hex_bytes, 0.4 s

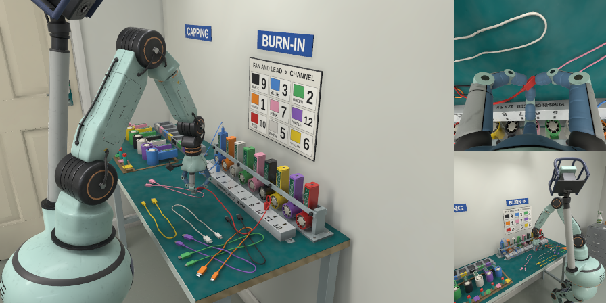R -118 626 1193, 4 100 -2, 14 2 99, 14, tips 0 -15 132, 15 9 131, -12 7 132. Base. Camera 683, 0 37 93, 100 1 0

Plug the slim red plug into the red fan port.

6E36C43C686E7578C8FF88008157F57E77F27F780B7FB7F3800800800
